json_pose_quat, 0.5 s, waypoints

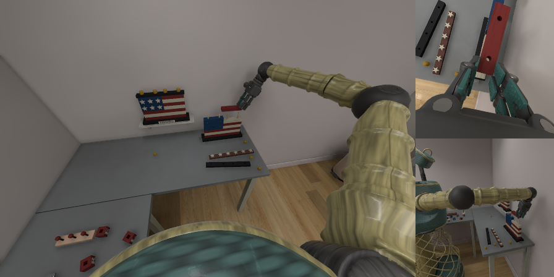R 871 -399 258, 2 44 -90, 100 -6 -1, 29. Base. Head -12 44. Camera 132 -19 726, 71 -14 -69, -20 -98 0
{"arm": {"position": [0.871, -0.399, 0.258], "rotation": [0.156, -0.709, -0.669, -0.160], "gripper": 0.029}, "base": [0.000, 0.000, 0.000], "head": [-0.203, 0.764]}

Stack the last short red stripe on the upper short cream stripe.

{"arm": {"position": [0.873, -0.402, 0.256], "rotation": [0.156, -0.701, -0.679, -0.155], "gripper": 0.000}, "base": [0.000, 0.000, -0.001]}
